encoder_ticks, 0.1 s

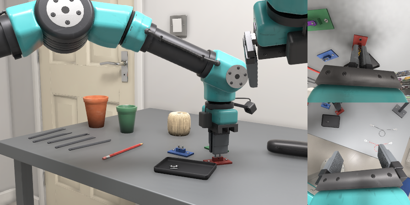R joints 5 12 111 22 23 108, 577 -333 262, 59 36 -72, 62 -77 13, 94. L joints -22 73 50 -20 66 8, 793 -35 38, 1 -1 -100, -40 -92 1, 7. Camera 110 -589 294, 64 75 -16, 76 -65 0
2109,2180,3313,2297,2304,3279,94,1797,2878,2615,1820,2797,2143,7

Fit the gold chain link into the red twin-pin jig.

2108,2180,3313,2296,2304,3280,94,1798,2881,2617,1819,2792,2144,0
